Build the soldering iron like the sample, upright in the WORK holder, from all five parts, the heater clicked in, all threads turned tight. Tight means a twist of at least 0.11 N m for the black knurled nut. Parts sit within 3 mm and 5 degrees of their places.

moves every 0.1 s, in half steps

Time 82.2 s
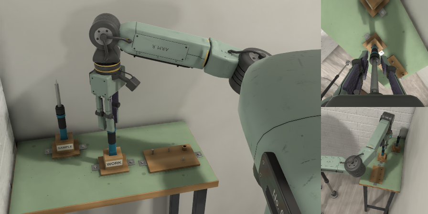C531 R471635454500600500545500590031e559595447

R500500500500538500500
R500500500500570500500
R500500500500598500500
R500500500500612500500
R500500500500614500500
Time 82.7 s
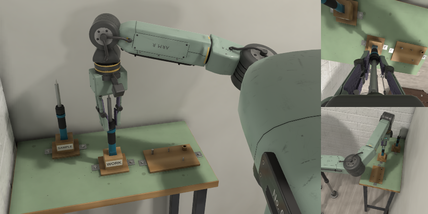C531 R471635454500600500594500534023e560592447

R500500500500614500492
R500500500500616500500
R500500500500614500500
R500500500500614500500
R500500500500614500500
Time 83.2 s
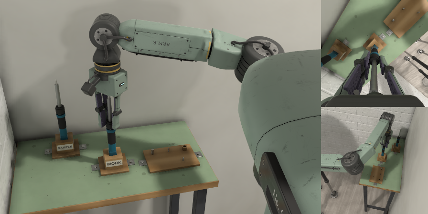C531 R471635454500600500577500436023e561587445

R500500500500614500500
R500500500500614500500
R500500500498614499500e501488496
R502500501498614499500e500500500
R500500500500612500500
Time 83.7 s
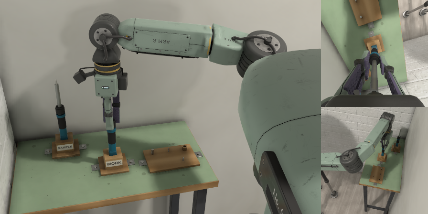C531 R471635455500600500485500401023e561583444

R500500500500616500500e501498498
R500500500500616500500e499504502
R500500500500614500500
R500500500500612500500e499504502
R500500500500614500500
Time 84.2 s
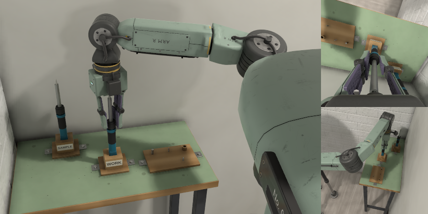C531 R471635454500600501407500462023e561583444

R500500500500616500500e500494497
R500500500500616500500e500502500
R500500500500616500500e502504501
R500500500499614502500e503498500
R500500500500610500500e500506503
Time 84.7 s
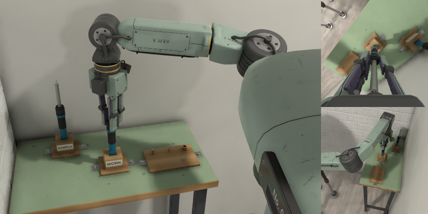C531 R471635455500600500420500560023e561583444

R501500498500596500500
R500500500500580500500
R500500500500558500500
R500500500500540500500
R500500500500522500500
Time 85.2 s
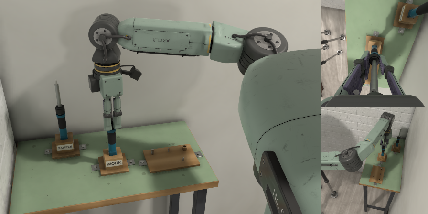C531 R471635455500600500464500593023e561581443

hold
hold
R500500500498502499523
hold
hold
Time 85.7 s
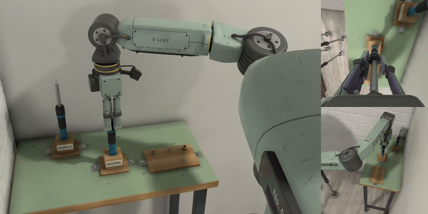C531 R471635455501600500466500594030e561581443

hold
hold
hold
R500496500
R500476500
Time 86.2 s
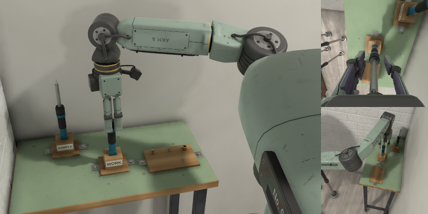C531 R471634455501600500466500594046e560581443

R501450498
R501428498
R500414500502500501500
R498406499502498501500e488468480
R502400497505494504500e496466479
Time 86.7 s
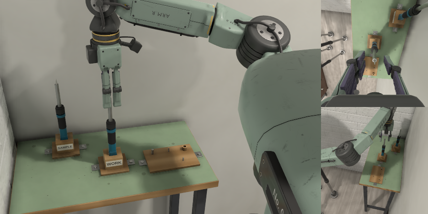C531 R471613454499600501465499594046e559574439

R517414485511488509500e527470485
R531432474519482515500e560484499
R544452461524478519500e582500509
R550468456521476519500e584516516
R550478456518478516500e580518512
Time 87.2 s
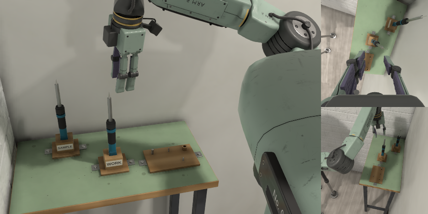C531 R481599445483597517451477584046e574571439

R543486462514482514500e568514505
R524494476509490507500
hold
hold
hold
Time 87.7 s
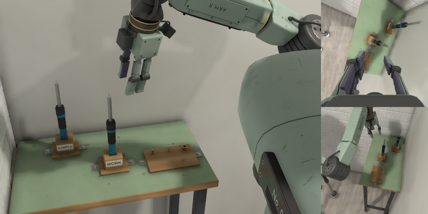C531 R486597441477595521447470579046e583572439

hold
hold
hold
hold
hold
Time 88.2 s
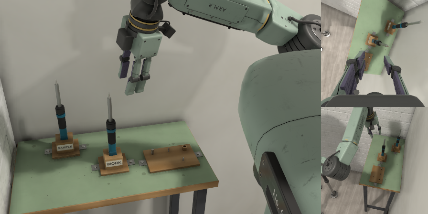C531 R486597441477595521447470579046e583572439

hold
hold
hold
hold
hold
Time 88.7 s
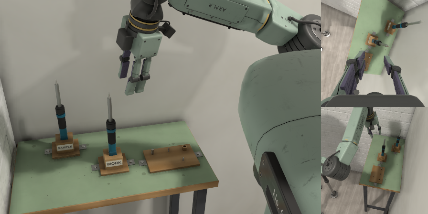C531 R486597441477595521447470579046e583572439

done
